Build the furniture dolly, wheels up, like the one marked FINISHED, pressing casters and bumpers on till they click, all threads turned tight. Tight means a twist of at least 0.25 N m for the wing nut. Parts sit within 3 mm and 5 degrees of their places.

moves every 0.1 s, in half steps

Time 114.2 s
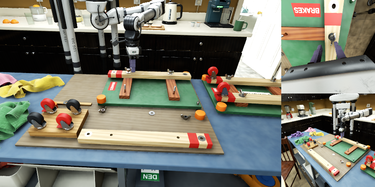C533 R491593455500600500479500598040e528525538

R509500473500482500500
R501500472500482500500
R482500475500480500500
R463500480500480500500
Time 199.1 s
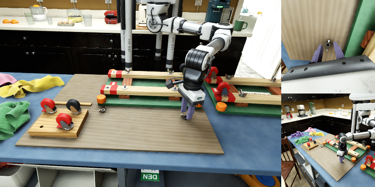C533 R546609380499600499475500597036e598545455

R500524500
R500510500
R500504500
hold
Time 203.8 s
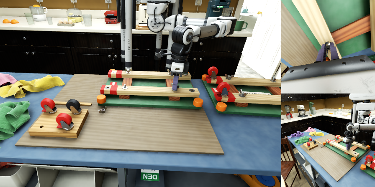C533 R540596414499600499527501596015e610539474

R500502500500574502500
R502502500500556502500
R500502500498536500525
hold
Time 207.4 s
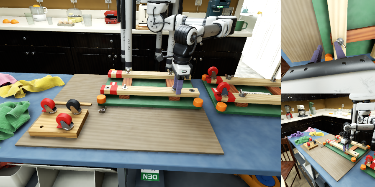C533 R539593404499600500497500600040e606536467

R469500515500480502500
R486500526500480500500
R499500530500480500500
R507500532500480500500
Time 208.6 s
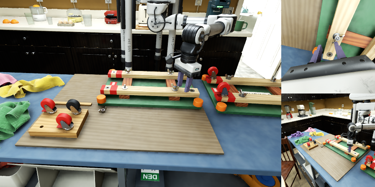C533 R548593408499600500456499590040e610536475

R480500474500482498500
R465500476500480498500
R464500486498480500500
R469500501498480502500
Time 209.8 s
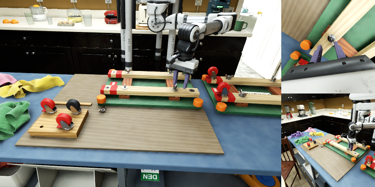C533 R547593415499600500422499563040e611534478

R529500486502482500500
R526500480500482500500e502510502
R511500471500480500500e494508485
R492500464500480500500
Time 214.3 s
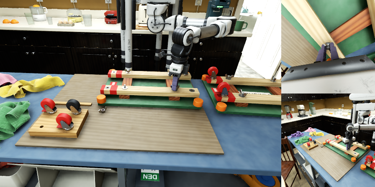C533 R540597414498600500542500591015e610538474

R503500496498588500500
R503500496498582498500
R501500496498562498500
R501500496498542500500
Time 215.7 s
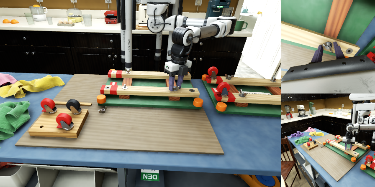C533 R540597414499600499588501547035e610538474

hold
hold
R500486500
R498468500
R494448499500496500500
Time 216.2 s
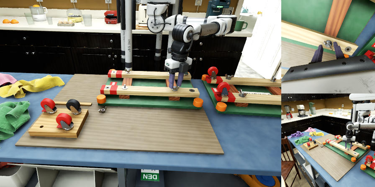C533 R540592414499600499588501547035e610536474

R487438496500488500500
R463454488500470500500
R440478482500452500500
R419496476502434502500
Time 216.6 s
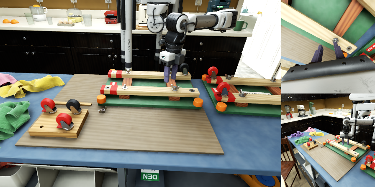C533 R533584412499600499577501564035e605530467

R409502473502424502500
R405502472500420500500
R405500472500420500500
R403500472500418500500
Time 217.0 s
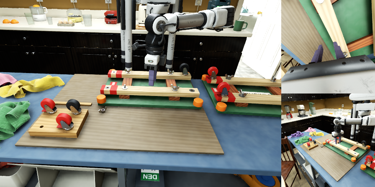C533 R511585405500600500523500597035e593525451

R403502472500418500500
R403502472500420502500
R405502472500420502500
R405502474500418500500
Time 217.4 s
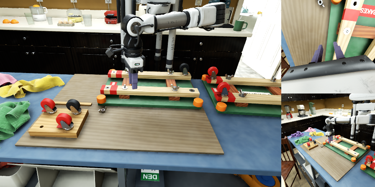C533 R490585400500600501464499593035e576522437

R403502474500418500500
R403502472498420500500
R406502470498420500500
R413514475500428502500
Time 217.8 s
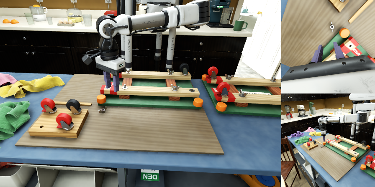C533 R470586394500600501419499558035e556519428

R426532480500440502500
R452558486500460502500
R475574492500478502500
R492566497
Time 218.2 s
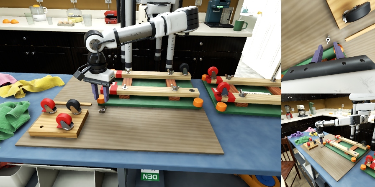C533 R461598391499600501406498535035e545525424

R498544500
R500522500
hold
hold
hold
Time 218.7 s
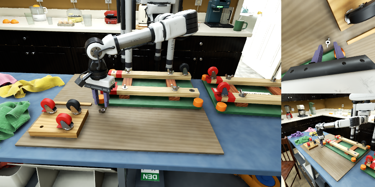C533 R461602391498600501406498535035e545528423

hold
R502508500500498498500
R502520502
R502534502498498498500
R502544500
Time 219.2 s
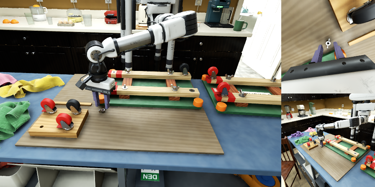C533 R461605391499600501406499534035e544529423

R500538500500500500500
R500526500
hold
hold
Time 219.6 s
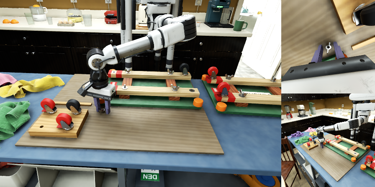C533 R461612391500600501406500534035e544532423

R500500500500500500465
hold
hold
hold
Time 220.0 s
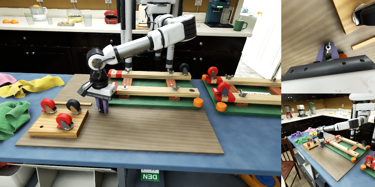C533 R461612391500600501406500534015e544532423

hold
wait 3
R500488500
R500472502
R501448504
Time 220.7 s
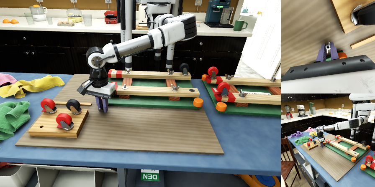C533 R461609391500600501406499534015e544531423

R508428511500502500500
R524426526500508500500
R540434543500512500500
R551448559500516500500
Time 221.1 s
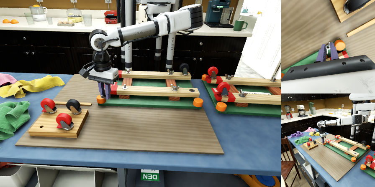C533 R466595397500600500408500539015e551522426

R557458570502520498500
R559466573502520498500
R558474568502518500500e565486533
R547496558502516500500
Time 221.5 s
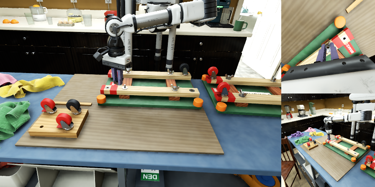C533 R478587411500600500414500551015e565516433

R537520545502514500500
R522530526
R510526512
R502514502
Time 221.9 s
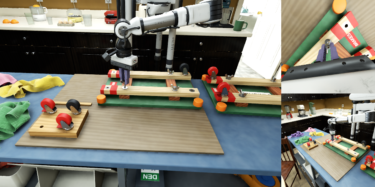C533 R483592418500600501417499556015e571518436

hold
hold
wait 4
R500500500500502498500
R498502500
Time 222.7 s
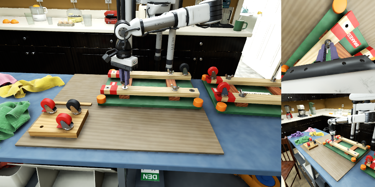C533 R483592418500600501417499557015e571518435

R498508500
R500514500
R500516500
R500518500
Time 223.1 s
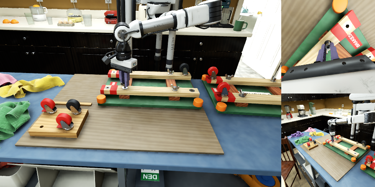C533 R483594418501600501418500557015e570519435

hold
R500504500
hold
hold
R500504500500512500500
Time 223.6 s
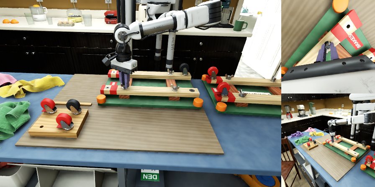C533 R483596418501600501418500557015e570520434

R500504500500526500500
R500504500500546500500
R498504500500566500500
R498504500498578500500
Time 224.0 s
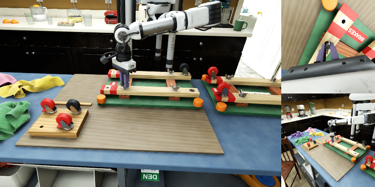C533 R483596418501600501440500580015e571521434

R498502498498584500500
R500502498498582500500
R500502500500574500500
R498502500500554500500
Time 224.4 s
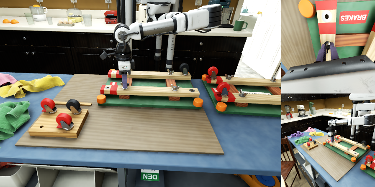C533 R483596418501600500492500600015e571523434

R498502500500534500525
R498502500500518500500
hold
hold
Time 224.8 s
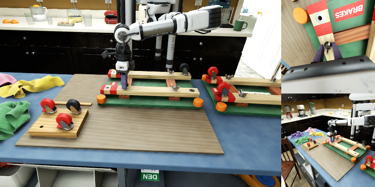C533 R483596418500600500509500600027e571524434

hold
hold
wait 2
R499486492
R503476484500498502500
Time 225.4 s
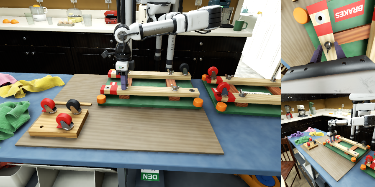C533 R483595417500600500509500600040e571524434

R517482483500492502500
R533496485500486502500
R530500481500482500500
R517500472500482500500
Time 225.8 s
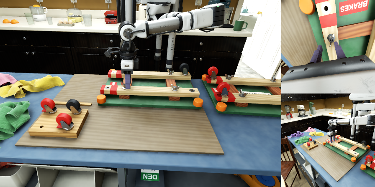C533 R488593413499600499500501600040e575523437

R505500470500480498500
R494502473500480498500
R477500478500482500500
R462500488500482500500
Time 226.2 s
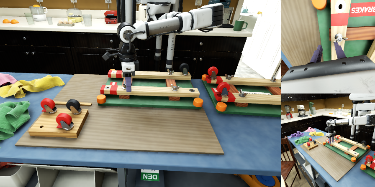C533 R487593408500600500486500599040e573523435

R462500498500480500500
R468500507500478500500
R480500521500480500500
R491500533500480500500
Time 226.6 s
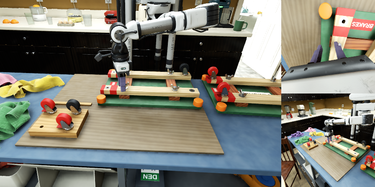C533 R480593409501600500471500596039e567522432

R500500535500482502500
R511500530500482502500
R532500526500480500500e532502517
R547502522500480500500e542500525
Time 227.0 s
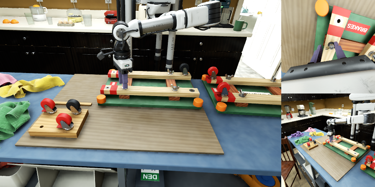C533 R483593415500600499458501591040e571521434

R547502512502482500500
R537500498502482500500
R525500484500480498500
R518500475500480498500
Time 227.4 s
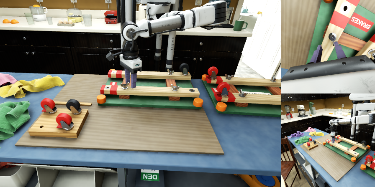C533 R490593416500600500446500584041e577520439

R507500469500480500500
R491500468500480500500
R474500471498480500500
R467500476498480500500
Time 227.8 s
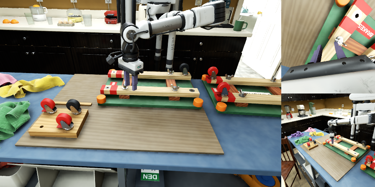C533 R489593410500600500434500575040e575520437

R467500492500482500500
R474500510500482500500
R480500523498482500500
R487500530500480502500
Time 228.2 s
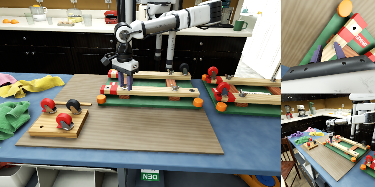C533 R484593410501600500424501566039e570519434

R502500539500480502500
R519502542500480500500
R528502539500480500500
R530500527502480500500
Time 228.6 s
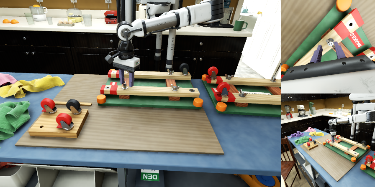C533 R486593418500600499415500553040e574517437

R531500509502482500500
R533500495500482498500
R529500486500482498500
R520500479500480498500
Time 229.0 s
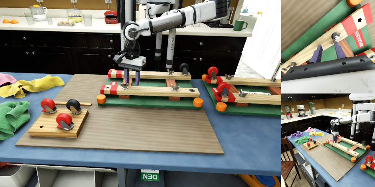C533 R492593418500600500409500541040e578516441

R503500468500480500500
R488500460500482500500
R482500465498482500500
R477500480498480500500
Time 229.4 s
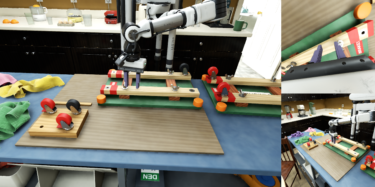C533 R492593412500600501405500530040e576516439

R474502500500480500500
R469502513500480500500
R474502524500480500500
R482502534500480500500
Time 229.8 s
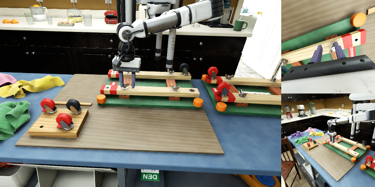C533 R486593413501600501401500514039e571515436

R497500544500480502500
R506500550500482502500
R517500541500482500500
R524500524502482500500
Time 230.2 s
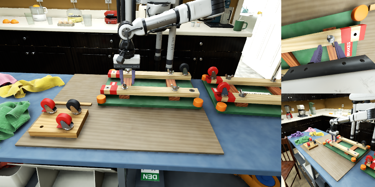C533 R487593422500600500400500500040e573513439

R529500509502482500500
R531500499500482500500
R525500482500480500500
R518500466502478500500
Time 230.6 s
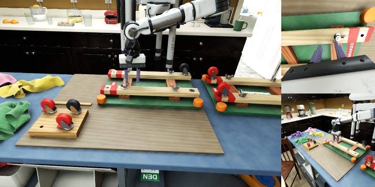C533 R492593422499600500401499486040e578512442

R510500461502478498500
R502500464500480498500
R484502477500482500500
R470502487500482500500
